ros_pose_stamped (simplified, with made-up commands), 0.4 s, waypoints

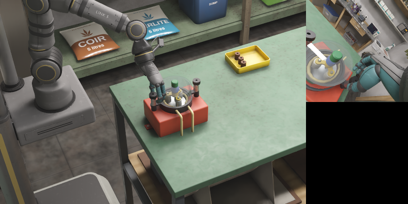R 334 -300 134, 0 0 -100, 0 -100 0, 35, tips 10 12 105, 20 59 105, 5 59 105. Base. Camera -146 -1448 1173, 29 70 -65, 91 -41 -5
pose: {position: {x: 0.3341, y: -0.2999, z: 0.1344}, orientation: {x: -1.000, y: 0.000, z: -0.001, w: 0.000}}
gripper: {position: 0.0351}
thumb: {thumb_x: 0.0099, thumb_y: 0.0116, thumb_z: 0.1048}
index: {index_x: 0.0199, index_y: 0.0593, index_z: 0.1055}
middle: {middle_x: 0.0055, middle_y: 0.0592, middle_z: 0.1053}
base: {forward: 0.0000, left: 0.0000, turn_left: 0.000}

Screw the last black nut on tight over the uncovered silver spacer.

pose: {position: {x: 0.3253, y: -0.2882, z: 0.1343}, orientation: {x: -1.000, y: 0.001, z: -0.002, w: -0.001}}
gripper: {position: 0.0223}
thumb: {thumb_x: 0.0169, thumb_y: 0.0247, thumb_z: 0.1038}
index: {index_x: 0.0198, index_y: 0.0592, index_z: 0.1055}
middle: {middle_x: 0.0055, middle_y: 0.0589, middle_z: 0.1055}
base: {forward: 0.0001, left: -0.0002, turn_left: 0.000}
